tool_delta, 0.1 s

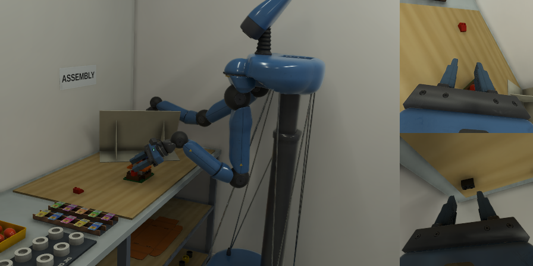R -323 615 2406, -40 86 33, -61 3 -80, 46. L -249 574 1631, -84 53 -9, -37 -44 82, 38. Base. Camera 690, 1 25 97, 100 -6 0

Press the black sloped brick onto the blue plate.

R487505511501502508500 L500500500 B500500500
